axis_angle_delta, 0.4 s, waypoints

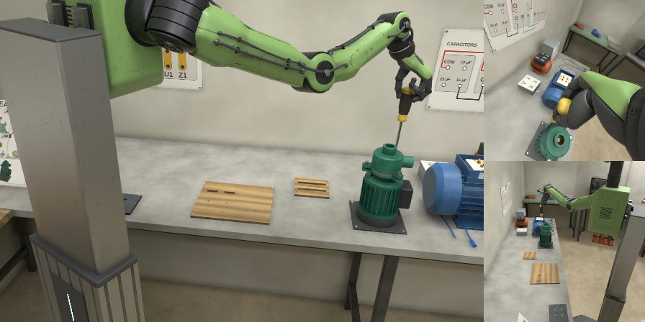R 694 -450 385, 12 19 -97, 49 -87 -10, 26, tips 15 27 124, 24 68 125, 5 68 124, -10 42 57. Base. Camera -530 -760 767, 72 52 -46, 60 -80 2

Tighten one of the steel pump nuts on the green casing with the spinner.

position: -0.2 0.1 -0.2; rotation: 0.22 -0.70 -0.68 34.4; gripper: 1.2; thumb: 0.2 2.1 -0.6; index: -0.1 -0.9 -0.3; middle: 0.0 -0.8 -0.2; ring: 0.0 0.1 -0.1
base: 0.0 0.0 0.0
